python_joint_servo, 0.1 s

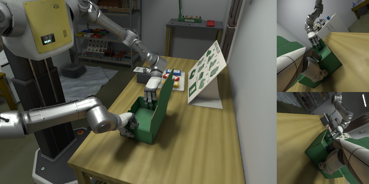R joints 36 47 -60 106 73 -34 -55, 586 -98 797, 38 20 -90, -13 98 16, 9, tips 17 42 133, 25 67 134, 7 66 133, -11 47 61. L joints 29 46 -44 103 86 -50 -56, 570 141 801, 15 -22 -96, -2 97 -22, 3, tips 17 -42 133, 26 -61 135, 2 -61 135, -11 -47 60. Torso joints 767. Base. Camera 875 -633 1403, -37 76 -54, 90 44 0
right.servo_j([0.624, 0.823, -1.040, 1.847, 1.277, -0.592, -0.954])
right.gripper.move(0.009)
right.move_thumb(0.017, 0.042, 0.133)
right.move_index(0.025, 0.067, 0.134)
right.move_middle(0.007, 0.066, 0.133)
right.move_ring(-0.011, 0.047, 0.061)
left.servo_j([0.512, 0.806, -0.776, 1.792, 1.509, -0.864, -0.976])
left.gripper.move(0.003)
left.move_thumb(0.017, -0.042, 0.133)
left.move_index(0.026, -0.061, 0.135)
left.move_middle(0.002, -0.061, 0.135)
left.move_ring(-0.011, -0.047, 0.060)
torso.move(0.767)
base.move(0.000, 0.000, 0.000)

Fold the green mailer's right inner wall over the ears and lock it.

right.servo_j([0.622, 0.807, -1.045, 1.861, 1.169, -0.624, -0.859])
right.gripper.move(0.010)
right.move_thumb(0.017, 0.041, 0.133)
right.move_index(0.025, 0.068, 0.134)
right.move_middle(0.007, 0.067, 0.133)
right.move_ring(-0.011, 0.047, 0.063)
left.servo_j([0.506, 0.795, -0.783, 1.773, 1.507, -0.859, -0.985])
left.gripper.move(0.000)
left.move_thumb(0.021, -0.076, 0.115)
left.move_index(0.022, -0.043, 0.127)
left.move_middle(0.006, -0.042, 0.125)
